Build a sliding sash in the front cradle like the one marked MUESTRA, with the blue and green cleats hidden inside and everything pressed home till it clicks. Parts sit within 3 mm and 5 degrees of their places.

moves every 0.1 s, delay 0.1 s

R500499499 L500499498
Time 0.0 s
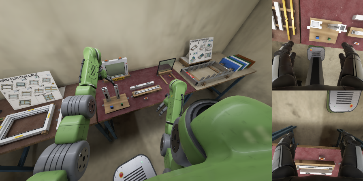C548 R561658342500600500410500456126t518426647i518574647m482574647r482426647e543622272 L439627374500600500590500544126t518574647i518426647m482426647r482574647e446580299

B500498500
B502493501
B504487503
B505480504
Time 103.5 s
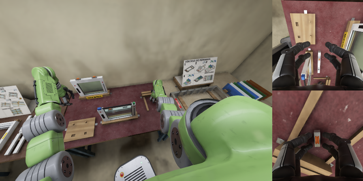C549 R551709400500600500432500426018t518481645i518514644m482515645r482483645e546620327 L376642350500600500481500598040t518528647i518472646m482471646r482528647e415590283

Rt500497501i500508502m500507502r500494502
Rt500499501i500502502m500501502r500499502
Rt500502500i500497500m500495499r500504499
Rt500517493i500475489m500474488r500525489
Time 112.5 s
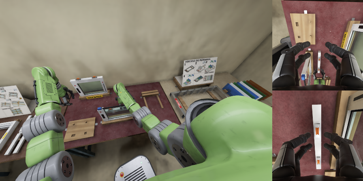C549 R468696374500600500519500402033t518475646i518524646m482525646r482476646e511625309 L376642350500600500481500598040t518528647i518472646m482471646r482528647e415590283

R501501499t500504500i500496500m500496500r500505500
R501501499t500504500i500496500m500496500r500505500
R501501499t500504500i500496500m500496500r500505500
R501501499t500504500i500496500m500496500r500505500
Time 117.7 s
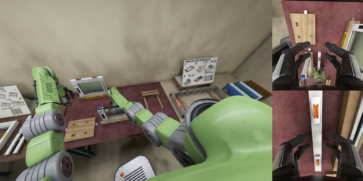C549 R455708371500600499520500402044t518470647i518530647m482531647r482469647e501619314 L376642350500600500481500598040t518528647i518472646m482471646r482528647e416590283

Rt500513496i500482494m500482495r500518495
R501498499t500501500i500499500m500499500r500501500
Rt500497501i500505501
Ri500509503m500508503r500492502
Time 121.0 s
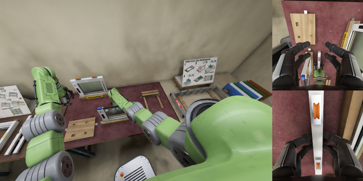C549 R455708371500600500520500402020t518482646i518518646m482518646r482482646e502619313 L376642350500600500481500598040t518528647i518472646m482471646r482528647e416590283

R501470498499500505500 L517516496502500491500
R499458498498500508500 L523523495502500487500
R496450497498500511500 L525525495503500485500
R494447497497500513500 L525526495504500483500
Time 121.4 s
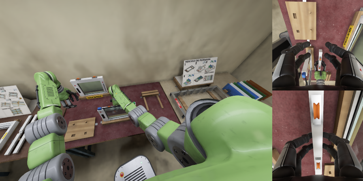C549 R454692370489599499519501402020t518482646i518518646m482518646r482482646e508623309 L384651349516599503481500598040t518528647i518472646m482471646r482528647e415596281

R493448497497500514500 L525527495504500482500
R492448498497499514500 L524526496504500483500
R492450498497499514500 L524527496503500483500
R493457498497500511500 L523524496503499486500
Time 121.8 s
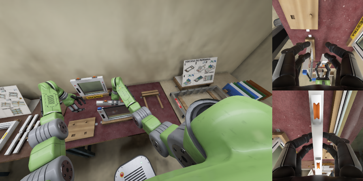C549 R450674370472596496520501402020t518482646i518518646m482518646r482482646e511623308 L394661348538592507481500598040t518528647i518472646m482471646r482528647e414601279

R496469498497500507500 L518518496502499490500
R498482498 L511510497501500495500
R500492499 L504502498501500498500
R501498499500500501500
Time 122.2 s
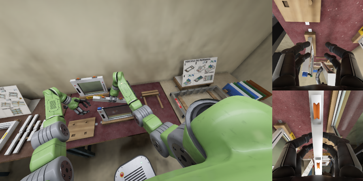C549 R448663369464593493520500402020t518482646i518518646m482518646r482482646e512621310 L400668347549587509481500598040t518528647i518472646m482471646r482528647e413606278

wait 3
R501498499
hold
R500499499
hold
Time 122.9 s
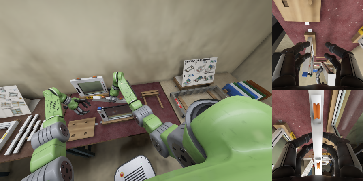C549 R448663369463593493520500402020t518482646i518518646m482518646r482482646e512621310 L400668347549587510481500598040t518528647i518472646m482471646r482528647e413606277

R501499499
hold
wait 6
R506485496
R511471492
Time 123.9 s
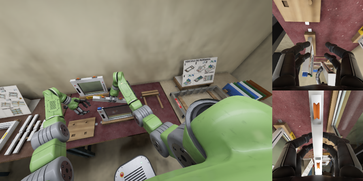C549 R448663369463593493520500402020t518482646i518518646m482518646r482482646e513621309 L400668347549587510481500598040t518528647i518472646m482471646r482528647e413606277

R516458489
R519452487
R520448487
R518450487499501499500
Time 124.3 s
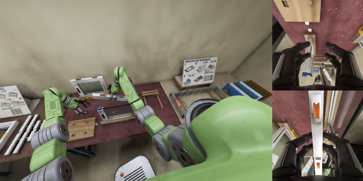C549 R455645365462592494519501402020t518482646i518518646m482518646r482482646e516617307 L400668347549587510481500598040t518528647i518472646m482471646r482528647e413606277

R514463489499509498500
R509476492499519497500
R506487494499525497500e500498490
R504490494500527497500e499497488 Le499497502
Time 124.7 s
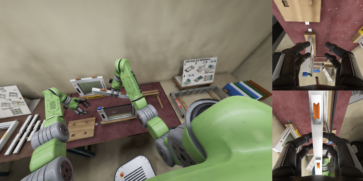C549 R459633362464593498506501400020t518482646i518518646m482518646r482482646e517614305 L400668347549587510481500598040t518528647i518472646m482471646r482528647e413606278

R504493494499528496500e499496487 Le499499502
R504494493499528496500 L502499498
R504495493499528497500
R504497494498528497500
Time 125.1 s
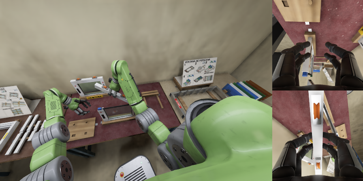C548 R461631360472595513461501408020t518482646i518518646m482518646r482482646e516614299 L400669347549587510481500598040t518528647i518472646m482471646r482528647e413607278

R504500494497529497500
R502501494497529497500
R502502494497529497500t500519491i500471485m500474487r500527487
R502502494497529498500
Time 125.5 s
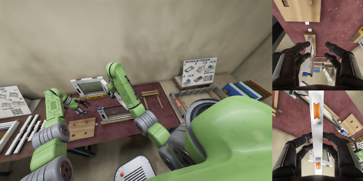C549 R462631358483597519426500433020t518482646i518518646m482518646r482482646e514614296 L400669348549587510481500598040t518528647i518472646m482471646r482528647e413607278

R501503495497529498500
R501504496497529498500
R501504496497529499500t500520490i500469484m500472486r500528486
R502505496497529499500
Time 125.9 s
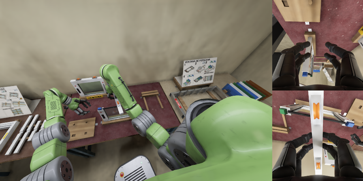C548 R463633356494598520405500470020t518482646i518518646m482518646r482482646e511612296 L400669348549587510481500598040t518528647i518472646m482471646r482528647e413607278

R502504496496529500500
R501504497496530500500t500522490i500468483m500470485r500530485
R501504497496530501500i500466481m500469484r500531484
R501504497497530501500
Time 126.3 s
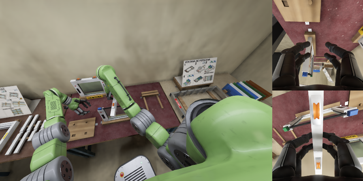C548 R463635355502599516400500507020t518482646i518518646m482518646r482482646e510609296 L400669348549587510481500598040t518528647i518472646m482471646r482528647e413607278

R502505497497530502500
R501505497497530502500
R502505497497531502500
R502505498497531503500
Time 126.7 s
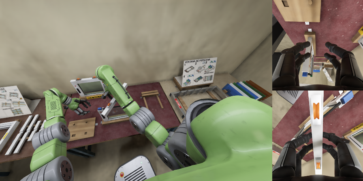C548 R463638354505599509413500550020t518482646i518518646m482518646r482482646e510606297 L400669347549587510481500598040t518528647i518472646m482471646r482528647e413607278

R502506497497531503500
R501506497497530503500
R501506497498530504500
R502506497499530504500
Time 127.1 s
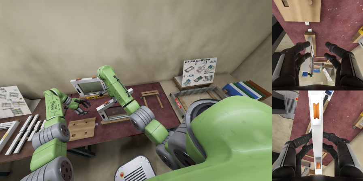C549 R463642353504600502448501585020t518482646i518518646m482518646r482482646e510606298 L400669347549587510481500598040t518528647i518472646m482471646r482528647e413607278

R502505497499525503500
R502503497500519502500
R502502498500511501500
R501500498
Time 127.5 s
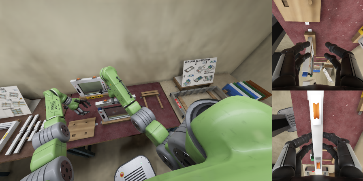C549 R463644352500600500477500597020t518482646i518518646m482518646r482482646e511609298 L400669347549587510481500598040t518528647i518472646m482471646r482528647e413607278

hold
hold
hold
R502499498
R502499495
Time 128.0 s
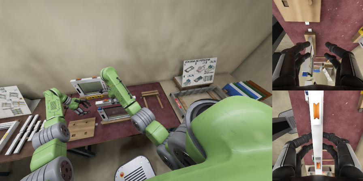C549 R463644352500600500481500598020t518482646i518518646m482518646r482482646e511609298 L400669347549587510481500598040t518528647i518472646m482471646r482528647e413607278

R501499493
R501499493
R501498493
R501498493
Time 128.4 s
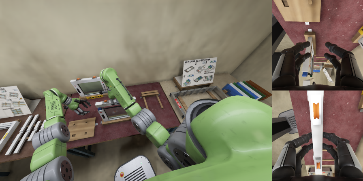C549 R463644350500600500481500598020t518482646i518518646m482518646r482482646e512610297 L400669347549587510481500598040t518528647i518472646m482471646r482528647e413607278

R502500493
R502499494
R501500494
R501502496
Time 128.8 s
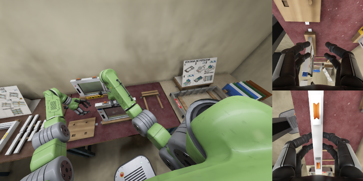C548 R464644348500600500480500598020t518482646i518518646m482518646r482482646e513610295 L400669347549587510481500598040t518528647i518472646m482471646r482528647e413607278

R501504498
R501505499e500503501
R501505499e501502501
R502504499e501502501
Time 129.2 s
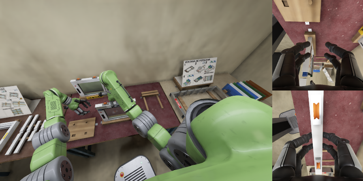C548 R463647347500600500481500598020t518482646i518518646m482518646r482482646e513611294 L400669348549587510481500598040t518528647i518472646m482471646r482528647e413607278

R502504499e501502500
R501504499e500502500
R501505499e500502500
R501505499e500502500
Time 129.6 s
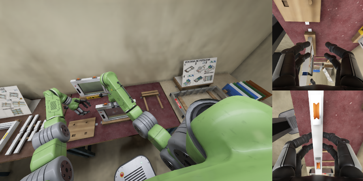C548 R463649347500600500480500598020t518482646i518518646m482518646r482482646e514612294 L400669348549587510481500598040t518528647i518472646m482471646r482528647e413607278

R501505499e500502500
R501505499
R501504499
R502506498
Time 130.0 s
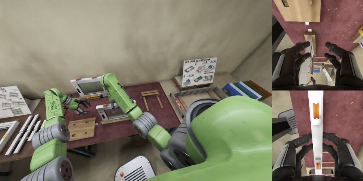C548 R463651347500600500481500598019t518482646i518517646m482518646r482482646e514613294 L400669348549587510481500598040t518528647i518472646m482471646r482528647e413607278

R501508498500500500500
R501510499t500523489r500532484
R502512499i500465481m500468484
R502515499t500524489i500466482m500467483r500534483
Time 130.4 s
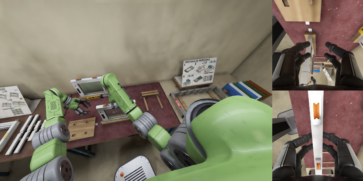C548 R463651348499600501481499598019t518482645i518517646m482518646r482482645e513614295 L400669348549587510481500598040t518528647i518472646m482471646r482528647e413607279

R502517499m500467482r500534482
R500500501500500500500i500465481
R501499499
hold
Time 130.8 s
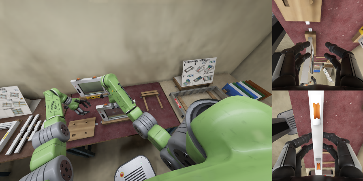C548 R463651349499600501481499598019t518482646i518518646m482518645r482482645e513614295 L400669348549587510481500598040t518528647i518472646m482471646r482528647e413607279

R501501498
hold
hold
hold
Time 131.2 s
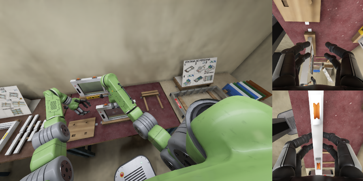C548 R463651348499600501481499598019t518482646i518518646m482518645r482482645e514614294 L400669348549587510481500598040t518528647i518472646m482471646r482528647e413607278

L501500499
R501501499499500499500t500521491i500470485m500471486r500530486
Rt500509497i500486496m500487496r500513496
R502500498t500499500i500500501m500500501r500500501
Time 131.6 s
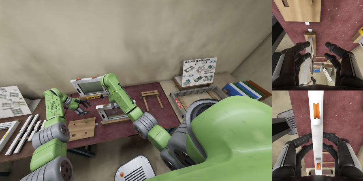C548 R463651348500600501481499598020t518482646i518518646m482518645r482482645e514614294 L400669348549587510481500598040t518528647i518472646m482471646r482528647e413607278

Ri500501500m500501500r500499500
Rt500499499i500501499m500501499r500499499
R501500499t500498500i500501499m500501499r500499499
R501499499t500496500i500504500m500504500r500496500
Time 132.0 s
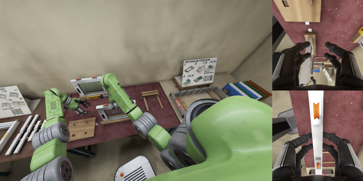C548 R463651347500600500481500598024t518480646i518520646m482520646r482480646e514613294 L400669348549587510481500598040t518528647i518472646m482471646r482528647e413607278

R502491499t500489500i500512500m500511500r500488500
R502481500t500489501i500513501m500512501r500488501
R503469507i500509500e497472508 Le499499502
R504462515m500504500
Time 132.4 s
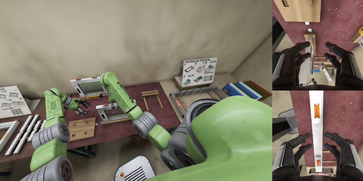C548 R464646348500600500481500598047t518469646i518531647m482531646r482469646e513607294 L400669347549587510481500598040t518528647i518472646m482471646r482528647e413607278

R507462525i500501500m500501500
R509467532
R509470536
R509472535
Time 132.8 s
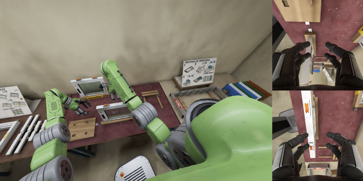C548 R466632359500600500481500598050t518468647i518533647m482533647r482467647e511595304 L400670348549587510481500598040t518528647i518472646m482471646r482528647e413608278

R509475529
R507480521
R505489511
R502495503
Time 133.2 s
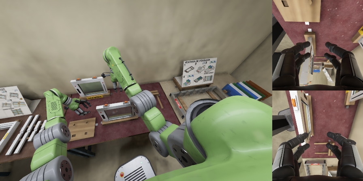C549 R469623371500600500481500598050t518468647i518533647m482533647r482467647e510587310 L400670347549587510481500598040t518528647i518472646m482471646r482528647e414609277

hold
hold
Re501495500 Le499499502
hold
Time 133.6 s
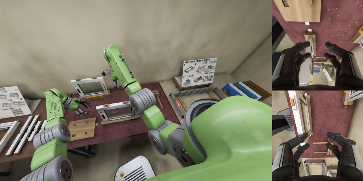C548 R469623371500600500481500598050t518468647i518533647m482533647r482467647e510586311 L400670347549587510481500598040t518528647i518472646m482471646r482528647e413609278

hold
hold
hold
hold
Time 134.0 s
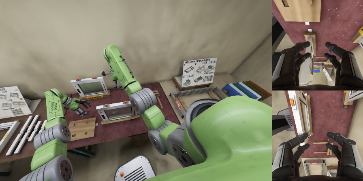C549 R469623371500600500481500598050t518468647i518533647m482533647r482467647e510585310 L400670347549587510481500598040t518528647i518472646m482471646r482528647e413609277

hold
hold
hold
hold
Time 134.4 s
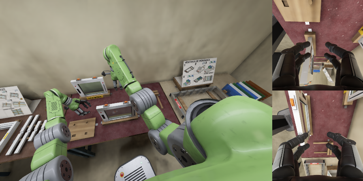C549 R469623371500600500481500598050t518468647i518533647m482533647r482467647e510586310 L400670347549587510481500598040t518528647i518472646m482471646r482528647e413609277

hold
hold
hold
hold
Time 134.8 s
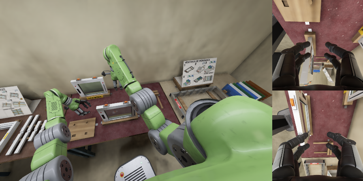C549 R469623371500600500481500598050t518468647i518533647m482533647r482467647e510586310 L400670347549587510481500598040t518528647i518472646m482471646r482528647e414609277

done
